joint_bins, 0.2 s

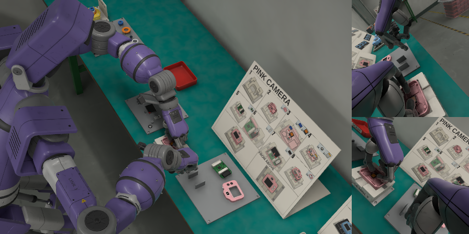R joints 97 92 -73 130 67 -50 32, 439 -311 76, 0 0 -100, 97 24 0, 0, tips 21 44 80, 17 48 125, 6 44 75, -10 40 66. L joints 113 7 -91 82 90 -52 -13, 477 -172 40, -2 3 -100, -7 100 3, 5, tips 17 -32 106, 18 -62 108, 7 -43 74, -10 -40 66. Torso joints 343. Base. Camera -6 -1117 1437, 30 57 -76, 89 -46 0

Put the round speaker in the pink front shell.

128 128 128 128 128 128 128 0 128 128 128 128 128 128 128 128 128 128 128 128 130 127 132 121 134 123 121 14 128 128 128 128 128 128 128 128 128 128 128 128 128 128 128 128
